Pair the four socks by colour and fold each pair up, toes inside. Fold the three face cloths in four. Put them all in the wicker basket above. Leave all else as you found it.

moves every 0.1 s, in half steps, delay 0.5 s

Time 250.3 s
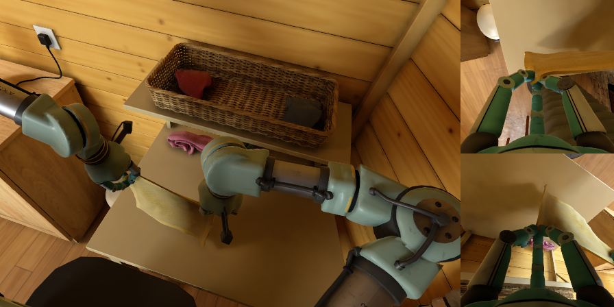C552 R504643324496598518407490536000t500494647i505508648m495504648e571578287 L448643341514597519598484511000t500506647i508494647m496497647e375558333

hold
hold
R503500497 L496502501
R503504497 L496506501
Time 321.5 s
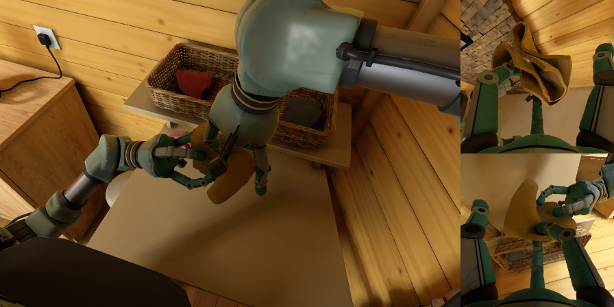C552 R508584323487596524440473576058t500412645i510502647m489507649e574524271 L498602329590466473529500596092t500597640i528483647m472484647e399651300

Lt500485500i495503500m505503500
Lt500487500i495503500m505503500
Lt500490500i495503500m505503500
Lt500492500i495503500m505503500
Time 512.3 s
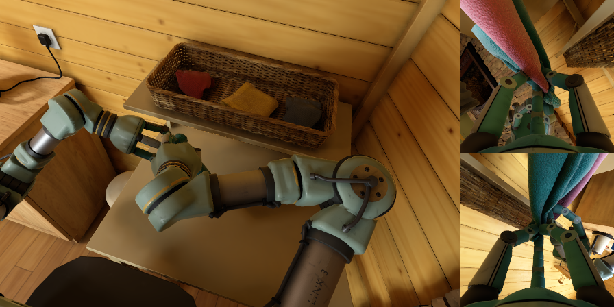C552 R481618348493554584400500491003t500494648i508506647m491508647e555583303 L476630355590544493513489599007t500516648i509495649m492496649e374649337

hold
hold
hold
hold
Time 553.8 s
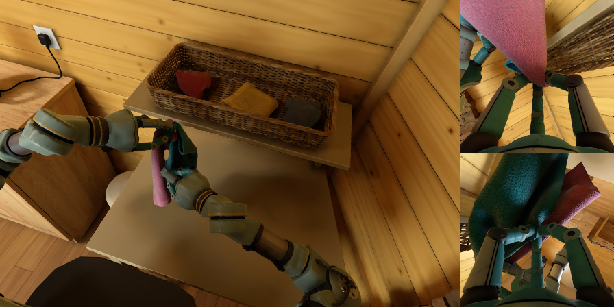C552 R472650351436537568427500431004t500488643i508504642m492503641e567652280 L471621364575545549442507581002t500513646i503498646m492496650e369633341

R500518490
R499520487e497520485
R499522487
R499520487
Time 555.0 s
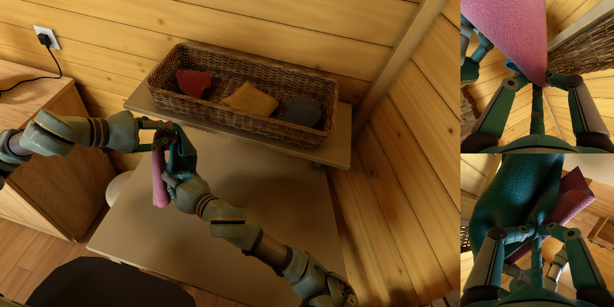C552 R472652349436537568427501431004t500488643i508503642m492503641e567655277 L471622364575545548443507582002t500513646i504498646m492496650e369634341

hold
hold
hold
hold
hold
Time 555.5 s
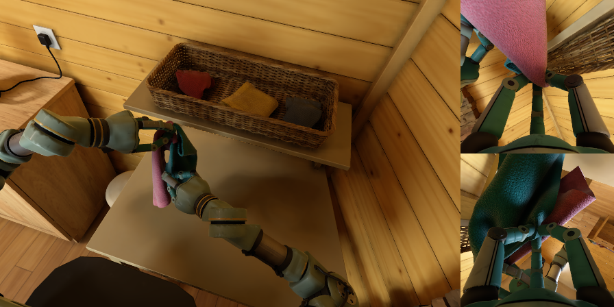C552 R472652349436537568427501431004t500488643i508503642m492503641e567655277 L471622364575546548443507582002t500513646i504498646m492496650e369634341

hold
hold
hold
hold
hold
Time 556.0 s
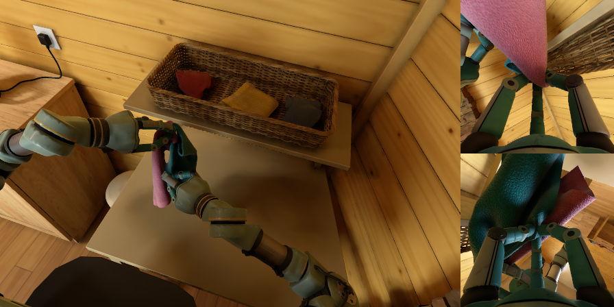C552 R472652349436537568427501431004t500488643i508503642m492503641e567655277 L471622364575546548443507582002t500513646i504498646m492496650e369634341

hold
hold
hold
hold
hold
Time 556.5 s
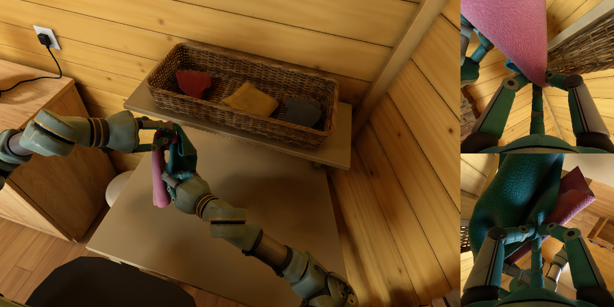C552 R472652349436537568427501431004t500488643i508503642m492503641e567655277 L471622364575546548443507582002t500513646i504498646m492496650e369634341

hold
hold
hold
hold
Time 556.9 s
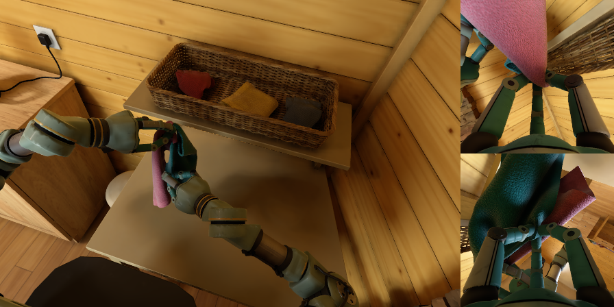C552 R472652349436537568427501431004t500488643i508503642m492503641e567655277 L471622364575546548443507582002t500513646i504498646m492496650e369634341

hold
R498514491
R498518489
R499522487
R499524487
R499524487
R499524487
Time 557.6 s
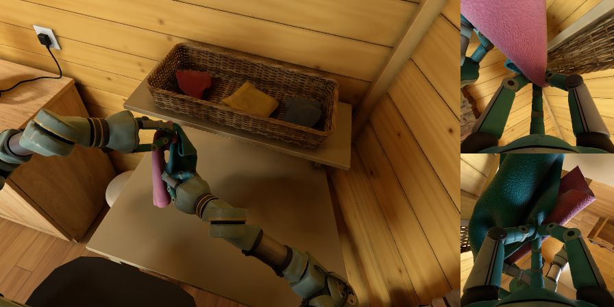C552 R472652349436537568427501431004t500488643i508503642m492503641e567655277 L471622364575546548443507582002t500513646i504498646m492496650e369634341

hold
hold
hold
hold
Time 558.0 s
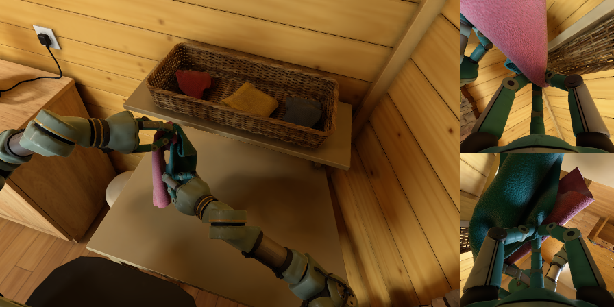C552 R472653349436537568427501431004t500488643i508503642m491503641e567656276 L471622364575546548443507582002t500513646i504498646m492496650e369634341

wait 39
R497510493
R497500497
R495486505
R496472511
R494460517
R496454520
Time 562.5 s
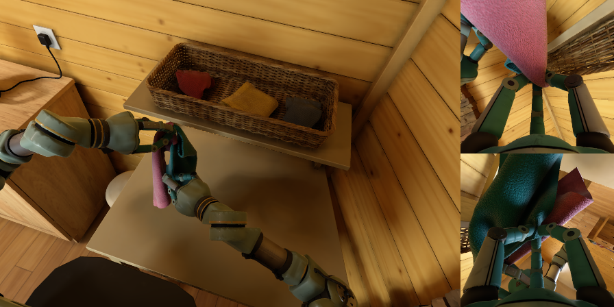C552 R473654349436536568427501431004t500488643i508503642m491503641e567657276 L471623363575546548443507582002t500513646i504498646m492496650e369634341

R496456518
R497462512t500526483m530484473
R499476506
R500486502
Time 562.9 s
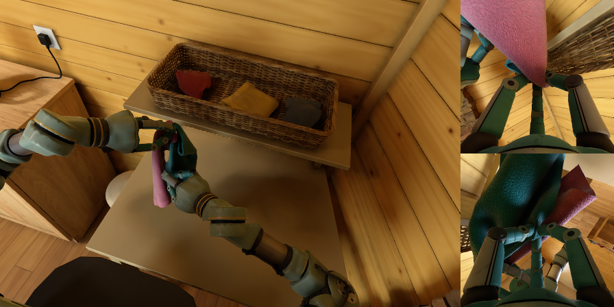C552 R472651350436537568427501431004t500488643i508503642m492503641e567654278 L471621364575545549443507582002t500513646i504498646m492496650e369633341

hold
Rt500526482
hold
hold
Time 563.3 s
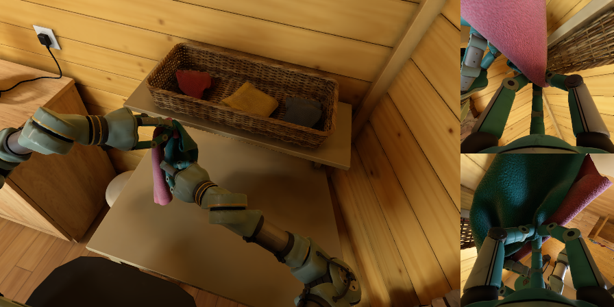C552 R472645353436538567427500431003t500488643i507504642m492503641e567648284 L471620365575544550442507581002t500513646i504498646m492496650e369633341

hold
hold
hold
Rt500525482i470483472
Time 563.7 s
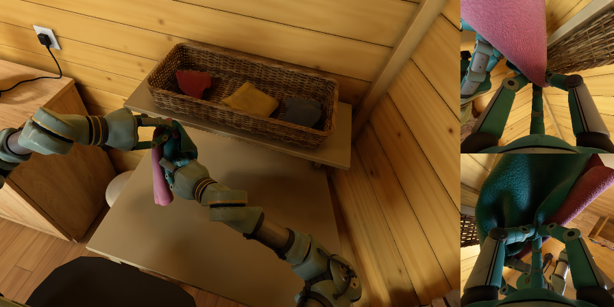C552 R472643354436538567427500431003t500489643i507504642m492504642e567647284 L471620364575544550442507581002t500513646i504498646m492496650e369633341

Rt500516489i479488482m521489483
Rt500494500i502502499m498502500
Rt500476503i523513504m478514504
Rt500473504i527516505m473517505
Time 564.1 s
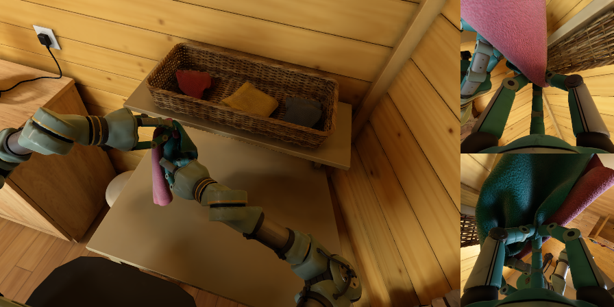C552 R472643354436538567427500431003t500489643i507504642m492504642e567647284 L471620364575544549442507581002t500513646i504498646m492496650e369633341

Rt500478503i524514504m476515504
Rt500492500i511507501m489506501
Rt500499500i503502500m497501500
hold
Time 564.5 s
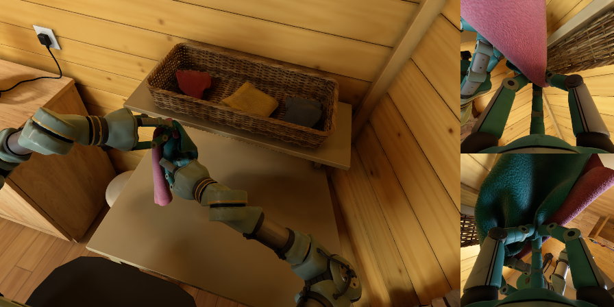C552 R471643354436538567427500431005t500487643i508504642m491504642e567647284 L471620364575544549442507581002t500513646i504498646m492496650e369633341

Rm501500500
hold
hold
hold
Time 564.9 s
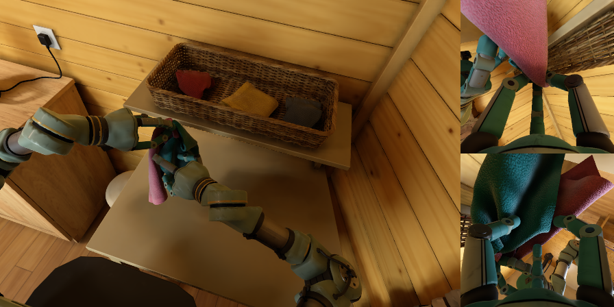C552 R472643354436538567427500431063t500460647i534520647m466520646e567647284 L471620364575544549442507581002t500513646i504498646m492496650e369633341

hold
hold
hold
hold
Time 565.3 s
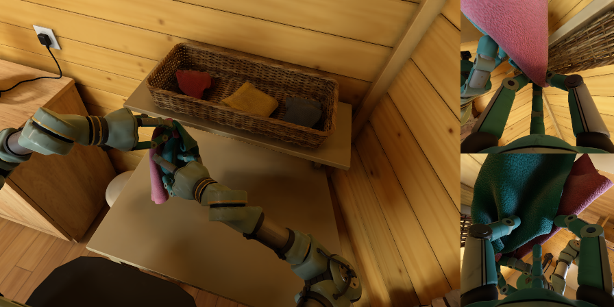C552 R472643354436538567427500431063t500461647i534520647m466520646e567647284 L471620364575544549442507581002t500513646i503498646m492496650e369633341

hold
hold
hold
hold
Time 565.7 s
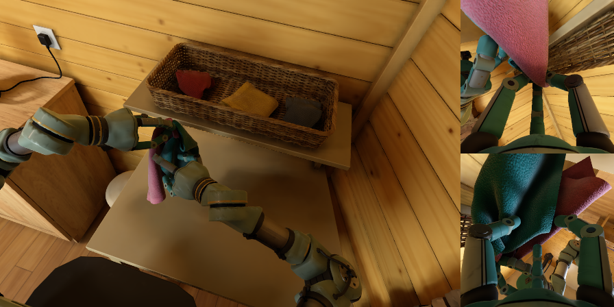C552 R472643354436538567427500431063t500461647i534520647m466520646e567647284 L471620364575544549442507581002t500513646i503498646m492496650e369633341

R503500495
R510504490498498498500
R521510480497494495500
R531514472495490495500
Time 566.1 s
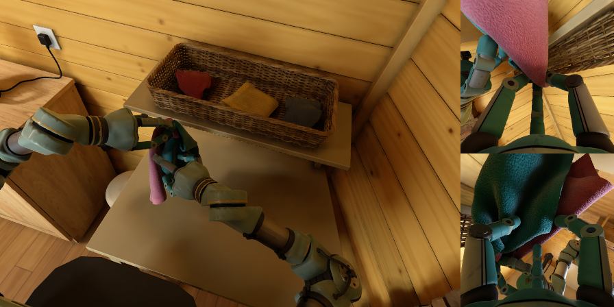C552 R472643354436538567427500431063t500461647i534520647m466520646e567647284 L471620364575544549442507581002t500513646i503498646m492496650e369633341

R540518466495488495500 L499496496
R547522461493486492500 L499496496500502500500e502508498
R550526458493486492500 L495494495500506500500
R550526458492486490500 L493492494500508500500
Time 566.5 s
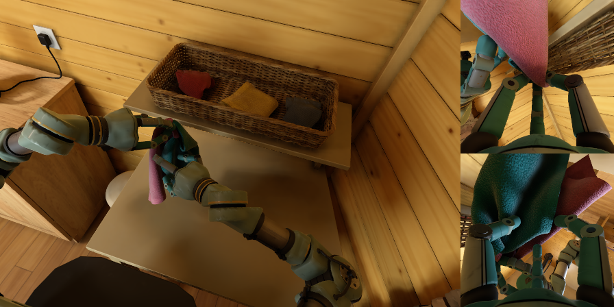C552 R472644353436538567427500431063t500461647i534520647m466520646e567647284 L471620364575544549442507581002t500513646i503498646m492496650e369633341

R546524459493486492500 L489490494500510500500
R541520464493488492500 L487490493500512500500
R533518470495490495500 L485490493500516500500
R523512478495492495500 L485488493500518500500
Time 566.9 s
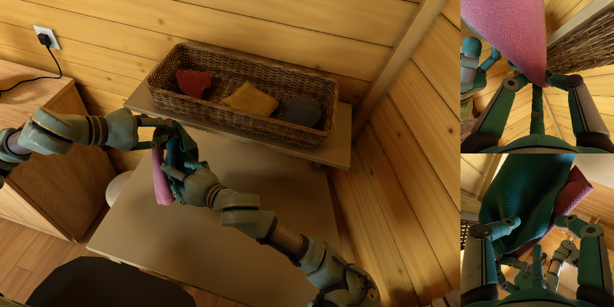C552 R478647349434542562432500427063t500461647i534520647m466520646e574644278 L471620364575544549442507581001t500513646i503498646m492496650e369633341

R513506486 L483486492500520500500
L482486490500522500500
L482486490500522500500
L480484489500522500500
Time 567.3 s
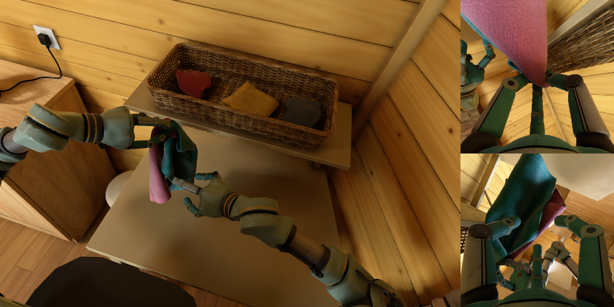C552 R486652342432548555438500422063t500461647i534520647m466520646e582639270 L469619364577544545447507584001t500513646i503498646m492496650e367633340

L482484490500522500500
L482484490500522500500t500467476
L482486490500522500500
L484486490500520500500
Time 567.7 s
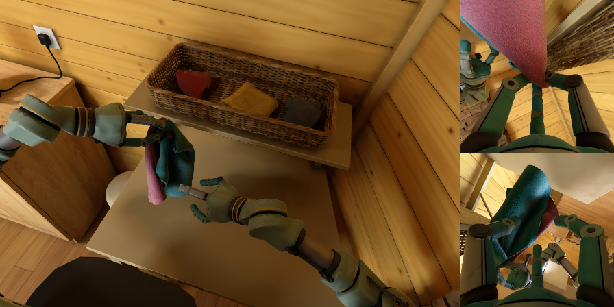C552 R489654339431550552440500420063t500461647i534520647m466520646e584636266 L467618362582544536456507590001t500513646i503498646m492496650e362632338

L484486490500518500500
L485486493500518498500
L487488493500516498500
L489490494500514500500
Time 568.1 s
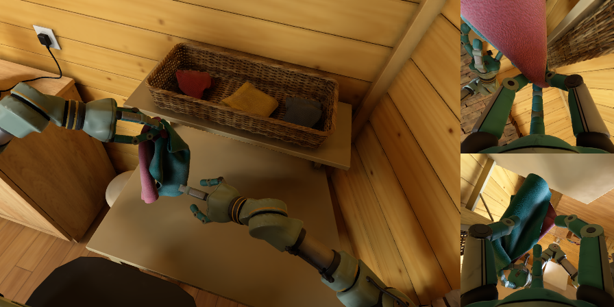C552 R489654339431551551440500420063t500461647i534520647m466520646e584636266 L464616361586545526468507594001t500513646i503498646m492496650e358631337

L493492494
L495494495500506500500
hold
hold
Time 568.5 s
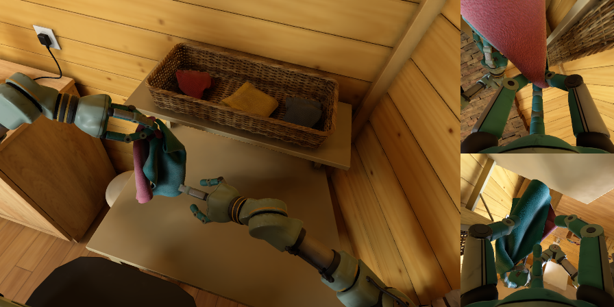C552 R489654339431551551440500420063t500461647i534520647m466520646e584636266 L461614359588544516478507597001t500513646i503498646m491496650e356630336

hold
hold
hold
hold
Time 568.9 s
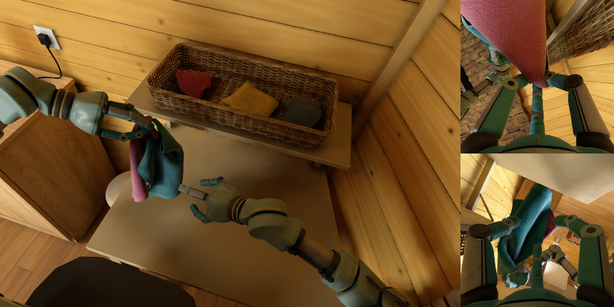C552 R489654339431551551440500420063t500461647i534520647m466520646e584636266 L460613359589544511484507599001t500513646i503498646m491496650e355630335

hold
hold
hold
hold
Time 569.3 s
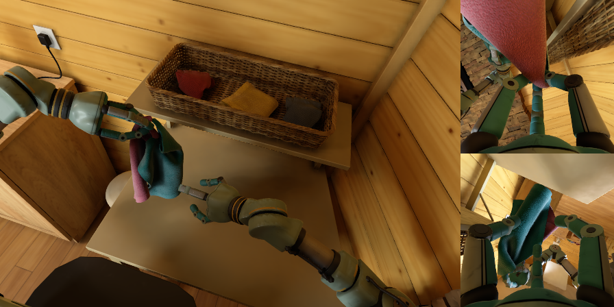C552 R489654339431551551440500420063t500461647i534520647m466520646e584636266 L460613359589544510485507599001t500513646i503498646m491496650e355630335

hold
hold
hold
hold
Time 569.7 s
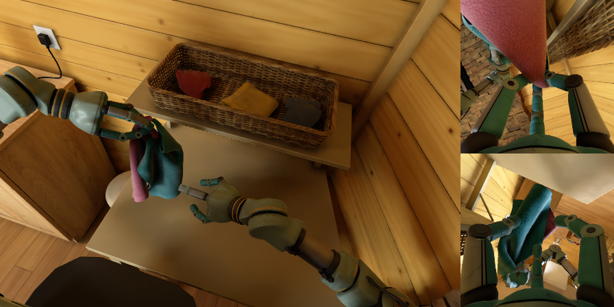C552 R489654339431551551440500420063t500461647i534520647m466520646e584636266 L460613359589544510485507599001t500513646i503498646m491496650e355630335

hold
hold
hold
hold
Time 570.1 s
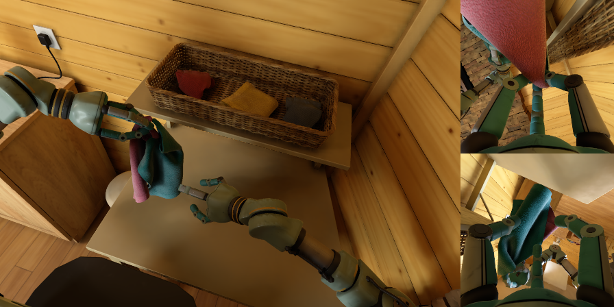C552 R489654339431551551440500420063t500461647i534520647m466520646e584636266 L460613359589544510485507599001t500513646i503498646m491496650e355630335

hold
hold
L500496498500498500500
R498498498500502500500 L502496500498496502500
R498498498502504500500 L503496503498490502500
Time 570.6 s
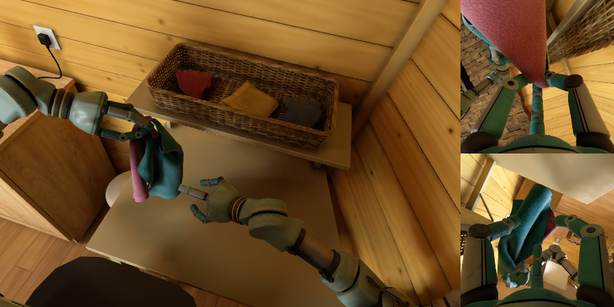C552 R489654339431551551440500420063t500461647i534520647m466520646e584636266 L460613359589544510485507599001t500513646i503498646m491496650e355630335

R496498499502508500500 L505496505495486503500
R496498499502510500500 L509496508495480503500
R496498501500510502500 L510496510493476505500
R494498501500512502500 L512496513492472507500
R494498501502514500500 L514496513492468507500
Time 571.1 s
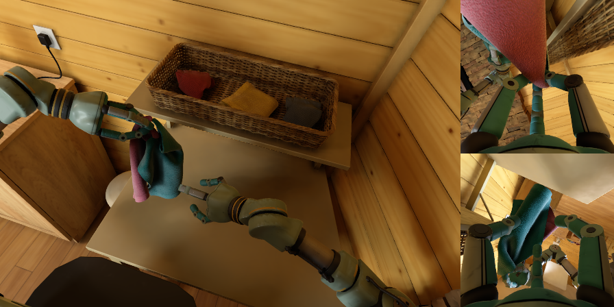C552 R489654339431551552440500420063t500461647i534520647m466520646e584636266 L460613359589544511484508598001t500513646i503498646m491496650e355630335

R494498501502516500500 L515496516490466506500
R494498501502516500500 L515496516490464508500
R493498503502516502500 L515496517490462508500
R493496503502516502500 L515496517490462508500
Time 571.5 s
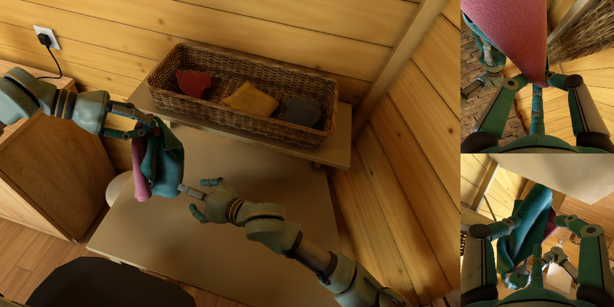C552 R489654340433550555436500423063t500461647i534520647m466520646e584638267 L461613361587546518474510596001t500513646i503498646m491496650e356628336

R493498503502516500500 L515496517490462506500
R494498501502516500500 L515496517490464506500
R494498501502514500500 L513496515492466507500
R494498501502512500500 L514496513492470507500
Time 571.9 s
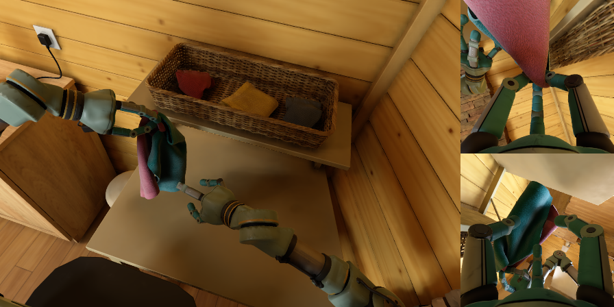C552 R488654340438549561430500428063t500461647i534520647m466520646e582641268 L463613364580551531457514589002t500513646i503498646m491496650e359623339

R494498501502512502500 L512496513493474505500
R496496501502510500500 L508496510495478505500
R498496500500508500500 L505496507495484503500
R498496500500504500500 L503496503497488503500
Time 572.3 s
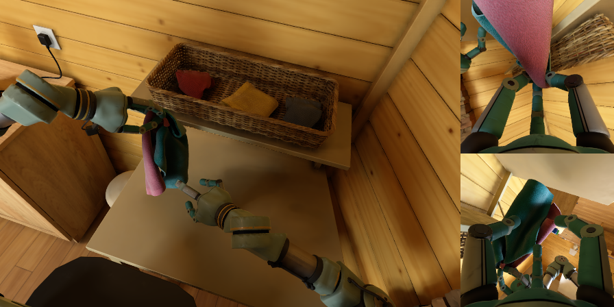C552 R487654341443548566424500435063t500461647i534520647m466520646e579645269 L465613368570556544438516577001t500513646i503498646m491496650e365616343

hold
hold
hold
hold
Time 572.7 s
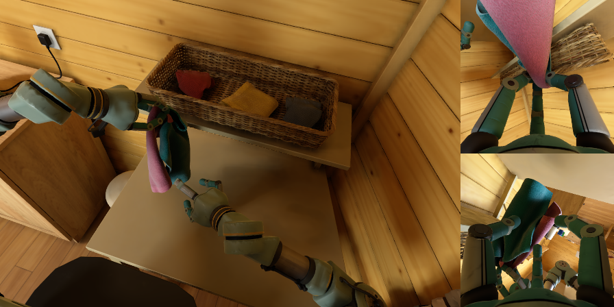C552 R486654342448547571420500440063t500461647i534520647m466520646e577648271 L467613370561560552427517566001t500513646i503498646m492496650e370610346

hold
hold
hold
hold
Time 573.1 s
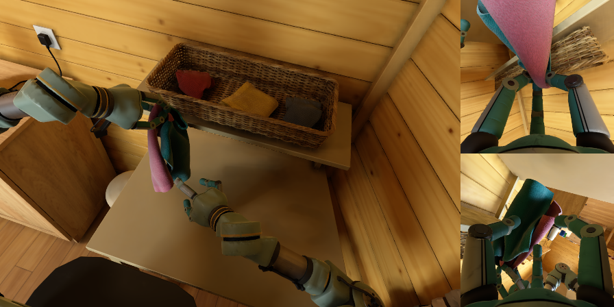C552 R486654342449547572419500442063t500461647i534520647m466520646e576648271 L468613371557562554423517561001t500513646i503498646m492496650e372608347

hold
hold
hold
hold
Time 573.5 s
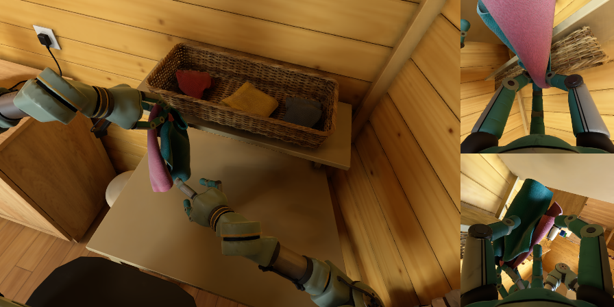C552 R486654342449547572419500442063t500461647i534520647m466520646e576648271 L468613371557562554423517562001t500513646i503498646m492496650e372608347

hold
hold
hold
hold
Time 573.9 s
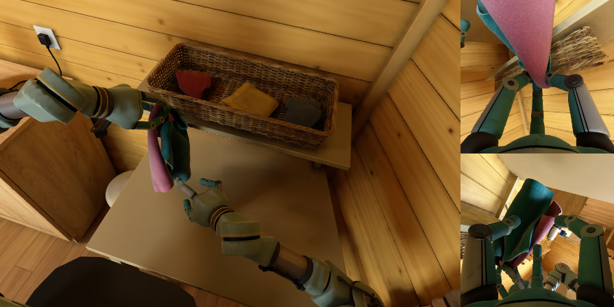C552 R486654342449547572419500442063t500461647i534520647m466520646e576648271 L468613371557562554423517562001t500513646i503498646m492496650e372608347

hold
hold
hold
hold
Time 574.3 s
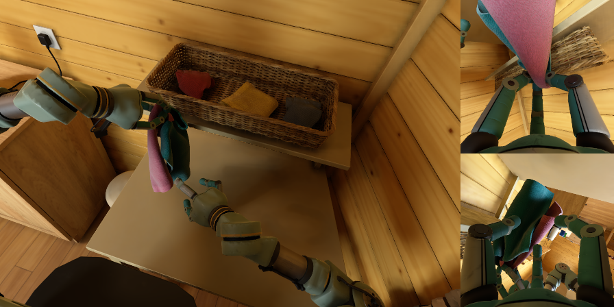C552 R486654342449547572419500442063t500461647i534520647m466520646e576648271 L468613371557562554423517562001t500513646i503498646m492496650e372608347

hold
hold
R498498498t500498500i501501500m498501500 L500496498498498500500
R497498497500502500500t500490500i508505500m491505500 L500496498496494499500
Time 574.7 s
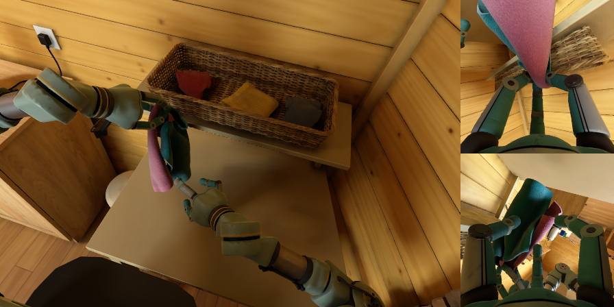C552 R486654342449547572419500442063t500461647i534520647m466520646e576648271 L468613371557562554423517562001t500513646i503498646m492496650e372608347

R496498499t500489500i509505500m491505500 L500496498492490498500
R494500499500504500500 L501496496488484497500e515492505
Rt500497500 L499496496484480497500
R494502499500504500500 L501496496480476496500
R494500501500506500500 L498496498479472493500
